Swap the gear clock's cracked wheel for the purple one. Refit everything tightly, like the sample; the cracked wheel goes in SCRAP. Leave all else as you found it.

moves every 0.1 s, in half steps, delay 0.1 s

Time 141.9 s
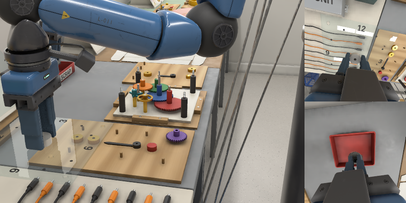C523 R415596551481598502512500599013e502517541 L449579394500600500522500597033e522539422

R496536500
R500522500
R500506500501500502500
hold
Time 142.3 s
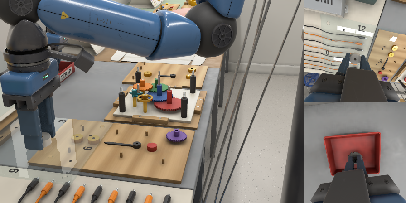C523 R414603551478598503512500599013e501516541 L449579394500600500522500597033e522539422

hold
hold
R501500502500500500513
hold
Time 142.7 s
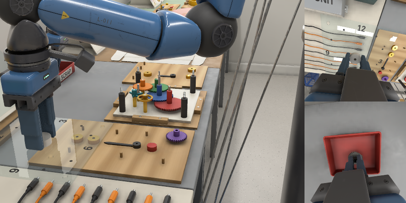C523 R414603551478597503512500599013e501516541 L449579394500600500522500597033e522539422

hold
hold
hold
hold
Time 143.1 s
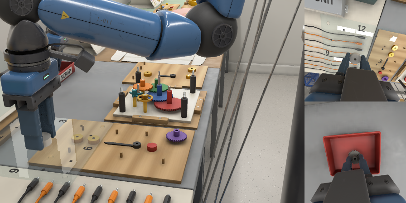C523 R414603552478597503512500599026e501516541 L449579394500600500522500597033e522539422

R500496500
R502478499
R503454498
R508428498
R515414491
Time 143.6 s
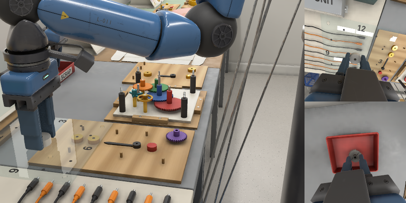C523 R414598551478597503512500599026e504519541 L449579394500600500522500597033e522539422

R531432463499500498500
R546460433500502496500
R554484416500502493500
R556496410499502494500
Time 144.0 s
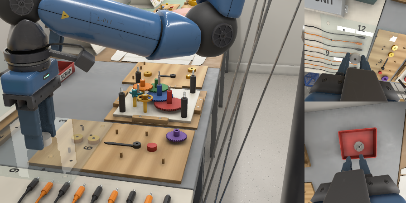C523 R422583541479598503513500599026e515527535 L449579395500600500522500597033e522539422

R557502409499502494500
R558502411499502494500
R558502411499504494500
R558500411498504492500
